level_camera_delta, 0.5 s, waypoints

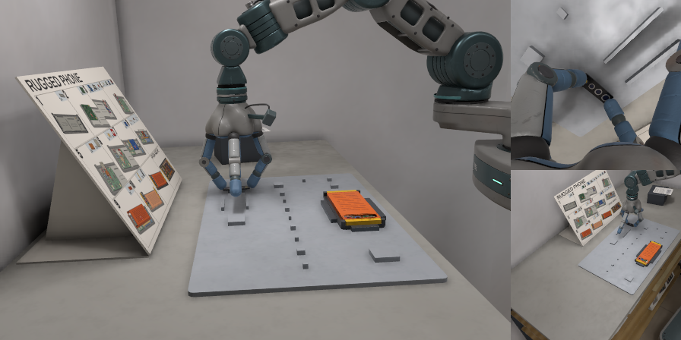R -49 255 942, 0 100 0, -100 0 -3, 40, tips 0 -30 157, 124 0 138, 0 30 157, -124 0 138. Camera 286, -1 24 97, 100 4 0

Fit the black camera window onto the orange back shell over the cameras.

R500501500500500500493t500503499i491500507m500495498r510500508
